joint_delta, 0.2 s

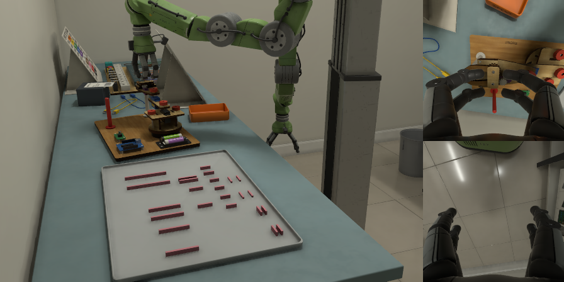R joints 92 2 -12 71 160 72 60, 71 -458 518, 0 0 -100, 99 13 0, 126, tips 18 -74 147, 18 74 147, -18 74 147, -18 -74 147. L joints -19 22 63 27 121 147 80, 582 27 983, -1 0 -100, -51 86 0, 28, tips 19 22 131, 18 -22 130, -18 -22 131, -18 22 130. Torso joints 704. Base. Camera 246 1480 1314, 8 -93 -36, -100 -7 -3

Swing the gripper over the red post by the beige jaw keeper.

Rt500500500i500500500m500500500r500500500 L504511485500506492502493t500497500i500505500m500505500r500495500 B500500500
